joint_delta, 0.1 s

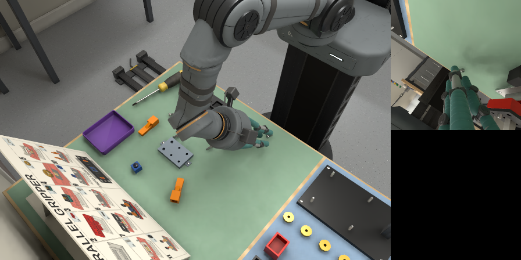R joints -18 26 61 106 -10 69 -107, 364 65 50, -67 25 -70, 66 -23 -71, 21. Torso joints 749. Base. Camera 840 297 809, -40 -42 -82, -69 72 -3

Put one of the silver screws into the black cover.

R499505506502506483503500 B500500500
